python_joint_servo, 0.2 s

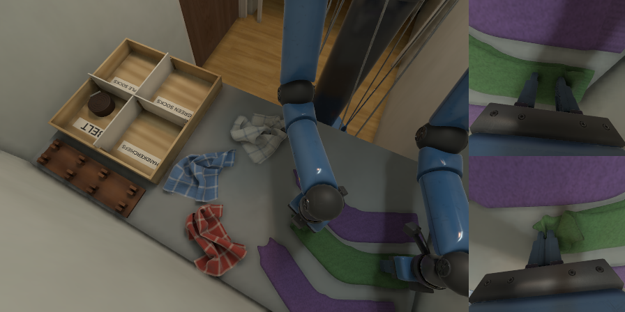R joints -24 20 86 0 -106 53, 515 -18 15, 0 1 -100, 47 88 1, 4. L joints 4 20 87 0 -107 14, 553 245 17, 0 0 -100, -30 95 0, 33. Torso joints 606. Base. Camera 660 -139 731, -33 -17 -93, -36 93 -4
right.servo_j([-0.423, 0.357, 1.501, 0.006, -1.853, 0.917])
right.gripper.move(0.004)
left.servo_j([0.063, 0.350, 1.518, 0.000, -1.864, 0.241])
left.gripper.move(0.033)
torso.move(0.606)
base.move(0.000, 0.000, 0.000)

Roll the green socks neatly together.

right.servo_j([-0.422, 0.359, 1.491, 0.008, -1.848, 0.917])
right.gripper.move(0.006)
left.servo_j([0.063, 0.351, 1.513, 0.001, -1.861, 0.241])
left.gripper.move(0.034)
